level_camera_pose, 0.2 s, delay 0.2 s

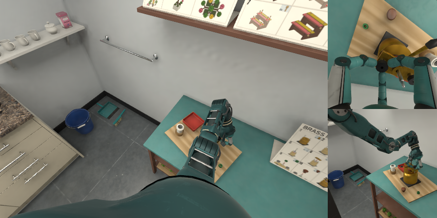R 310 745 370, 0 100 0, -64 0 77, 28, tips 0 -23 135, 19 11 134, -19 11 135. Base. Camera 918, 0 78 62, 100 0 0
R578686342500600500436500577028t500500500i500500500m500500500 B500500500

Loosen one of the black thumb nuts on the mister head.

R578686342500600500470500595008t500517491i480488486m520488486
